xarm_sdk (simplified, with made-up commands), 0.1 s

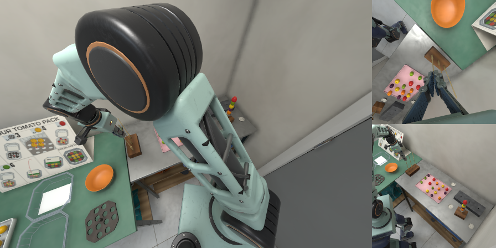R 270 499 216, 26 -1 -97, 0 100 -1, 2. Camera -6 145 716, 60 8 -79, 14 -99 0
arm.set_servo_cartesian([269.9, 498.7, 215.6, -179.4, 15.1, -180.0])
arm.set_gripper_position(15)

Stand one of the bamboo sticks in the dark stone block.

arm.set_servo_cartesian([269.9, 498.7, 222.6, -179.5, 15.0, -180.0])
arm.set_gripper_position(0)
